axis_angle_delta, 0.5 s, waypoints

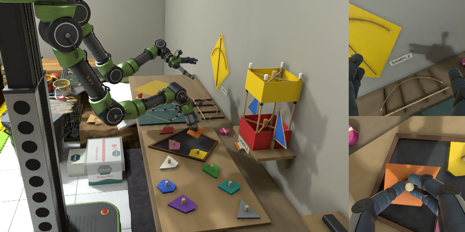R 646 21 93, 35 -19 -91, -44 -90 2, 4, tips 0 -10 144, 12 11 146, -12 11 146. L 708 376 283, 92 -17 -35, -30 -88 -36, 126, tips 0 75 145, 12 -74 147, -12 -74 147. Base. Camera 264 -1363 866, 17 88 -45, 98 -18 3

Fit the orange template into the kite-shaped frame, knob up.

right position: -1.1 3.2 0.0; rotation: -0.04 0.02 1.00 46.3; gripper: 0.0; thumb: 0.0 0.6 -0.2; index: 0.0 -0.6 -0.2; middle: 0.0 -0.6 -0.2
left position: 0.0 0.0 0.0; rotation: 0.98 0.05 0.18 0.1
base: 0.0 0.0 0.0
